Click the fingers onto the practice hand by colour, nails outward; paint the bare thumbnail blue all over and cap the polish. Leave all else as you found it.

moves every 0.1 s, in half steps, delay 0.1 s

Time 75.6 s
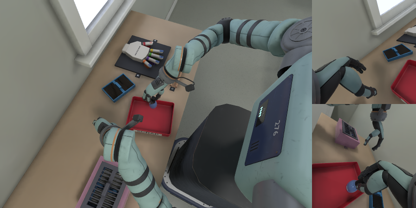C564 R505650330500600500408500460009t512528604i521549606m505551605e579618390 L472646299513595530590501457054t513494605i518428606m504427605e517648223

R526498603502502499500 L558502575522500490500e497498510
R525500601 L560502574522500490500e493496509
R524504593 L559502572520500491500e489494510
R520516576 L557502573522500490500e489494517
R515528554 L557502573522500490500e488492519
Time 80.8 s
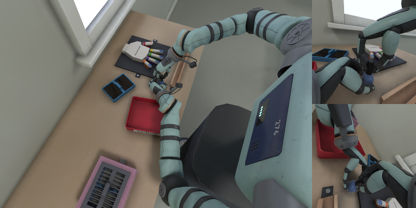C564 R514666361499600499408499462010t513527605i520549605m505550605e603615396 L513676360532563571591500459032t513484605i518438606m504440605e521645245

Lt500501500i500507500m500501500
Lt500498499i500502499m500501499
Lt500487497i500507497m500504498
Lt502476494i499513496m500507498
Lt502471491i499518494m500509497
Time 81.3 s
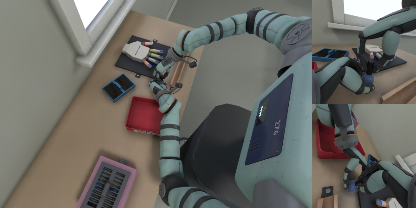C564 R514666361499600499408499462010t513527605i520549605m505550605e603615396 L513676360532563571591500459027t513483604i518443605m504442605e521645245

Lt502473491m500509497
Lt502473491m500510497
Rt501515495i499492497 Li500518494
hold
hold
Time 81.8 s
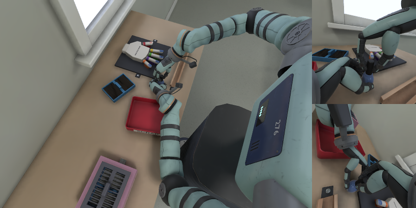C564 R514666361499600499408499462010t513527605i520549605m505550605e603615396 L513676360532563571591500459026t513481604i518443605m503443605e521645245

R501498497500498500500t501517494i498491497m500493497
R501498497500496500500t502519493i498490497m499492496
R501498497500496500500
R501498497500492500500t501513495i499492497m500494497
R501498497500474500500
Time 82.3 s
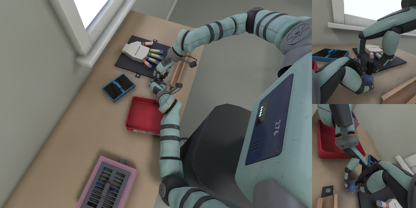C564 R514666360499600499409499459009t513528604i520549606m505550605e603614396 L513676360532563571591500459025t513481604i519443605m503443605e521645245

R501498497500458500500t501513496
R501498496501450502500t500515495i498491497
R501498496501448502500t499517494m499494497
R501498497502450499500t498519493i497489496m499493497
R501498497502450499500t497519493
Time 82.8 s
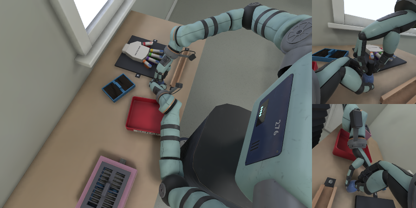C564 R514666360499600499433498426009t516528604i521550606m505549604e596611397 L513676360532563571591500459025t513482605i519444605m503444605e521645245

R501498497500448500500t496518493
R501498497500448500500t495518493
R503496497500448500500
R503496497503452501500t492518493m501495498
R501498497503470501500
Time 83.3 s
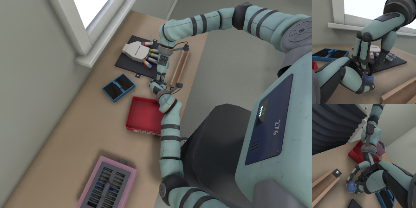C564 R514666360499600499475498403008t519529604i520550606m504548604e587611396 L513676360532563571591500459025t514482605i519445605m503445605e521645245

Rt490517493
R503498497
hold
Rt496514496i499492497m500495498 Lt500475492i498514495m501506498
Rt504505499i500499500m500497499 Lt500478493i498512496m501505498
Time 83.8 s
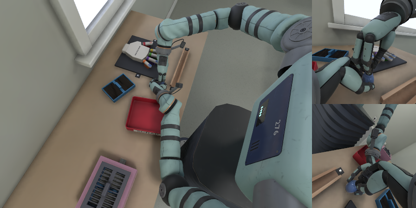C564 R514666360499600499484499401009t509528604i520548605m506551605e586611396 L513676360532563571591500459025t514482605i519444605m503444605e521645245

Rt508499501i500503501m499498500 Lt500475492i498514495m501506497
Rt507499500i500504501m499499500 Lt500473491i499516494m501508497
Rt505499499i500504500m499501499
Rt503499499i500504500m500502499 Li499517494
Rt501496500i499508500m500506500 Lt502472490
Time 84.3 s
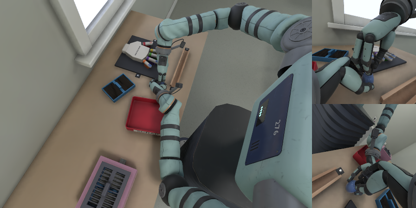C564 R514666360499600499484499401014t515525604i520551606m505551605e586611396 L513676360532563571591500459026t513482605i518444605m504444605e521645245

Rt499495500i500506499
Rt498497500
Rt498499500i500501500
hold
Rt499500500
R501496497499502498500
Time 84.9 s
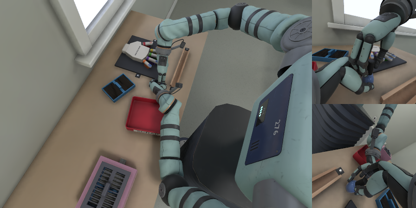C564 R514666360499600499484499401024t514521604i520558606m505557605e586611396 L513676360532563571591500459026t513482604i517444605m504443605e521645245

R499496498494514494500
R498496501490526489500
R499498503486536484500
R498498501481546481500
R498496501480550479500
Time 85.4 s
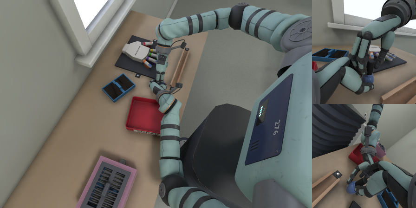C564 R514666361508599489462493408023t513521604i520558606m505557605e588611396 L513676360532563571591500459026t513482604i517444605m504443605e521645245

R499496503480548479500
R499496503480548479500
R499496503480550479500
R501498502478550480500
R501498502478548480500
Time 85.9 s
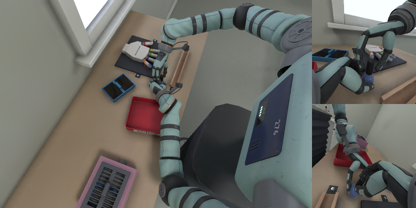C564 R513666361516592464422489438023t513521604i520558606m505557605e594612397 L513676360532563571591500459026t513482604i517444605m504443605e521645245

R501498502480548479500
R503498501480546479500
R503498501483540483500
R502498499487532488500
R501498497494518494500
